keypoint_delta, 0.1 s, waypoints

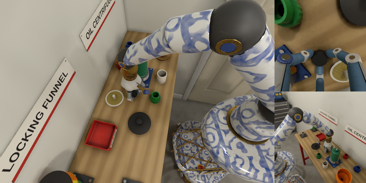R -56 639 363, 0 100 0, -96 0 -27, 34, tips 0 -25 146, 21 11 145, -22 12 145. Base. Camera 665, -5 86 50, 100 6 0

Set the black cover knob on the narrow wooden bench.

R501507499486501496514500504t500510497i490494496m511492495 B500501500
